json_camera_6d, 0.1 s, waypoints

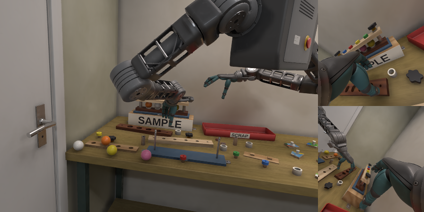R 308 -83 1213, -55 80 23, -83 -56 -1, 96, tips 15 -12 123, 21 106 124, 4 106 125, -13 107 122. L 54 73 1144, -12 92 37, 10 38 -92, 69, tips 15 -6 124, 21 -90 126, 4 -91 125, -13 -91 122. Base. Camera 1263, 6 -97 -22
{"right": {"position": [0.308, -0.083, 1.213], "rotation": [-0.125, 0.199, -0.972, -0.829, -0.559, -0.008], "gripper": 0.096, "thumb": [0.015, -0.012, 0.123], "index": [0.021, 0.106, 0.124], "middle": [0.004, 0.106, 0.125], "ring": [-0.013, 0.107, 0.122]}, "left": {"position": [0.054, 0.073, 1.144], "rotation": [0.989, 0.071, 0.132, 0.095, 0.382, -0.919], "gripper": 0.069, "thumb": [0.015, -0.006, 0.124], "index": [0.021, -0.090, 0.126], "middle": [0.004, -0.091, 0.125], "ring": [-0.013, -0.091, 0.122]}, "base": [0.000, 0.000, 0.000]}

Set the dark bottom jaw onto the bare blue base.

{"right": {"position": [0.308, -0.083, 1.213], "rotation": [-0.124, 0.199, -0.972, -0.829, -0.559, -0.008], "gripper": 0.096, "thumb": [0.015, -0.012, 0.123], "index": [0.021, 0.106, 0.124], "middle": [0.004, 0.106, 0.125], "ring": [-0.013, 0.107, 0.122]}, "left": {"position": [-0.036, 0.071, 1.164], "rotation": [0.977, 0.116, -0.178, -0.201, 0.233, -0.952], "gripper": 0.072, "thumb": [0.015, -0.003, 0.124], "index": [0.021, -0.091, 0.126], "middle": [0.004, -0.091, 0.125], "ring": [-0.013, -0.091, 0.122]}, "base": [0.000, 0.000, -0.001]}
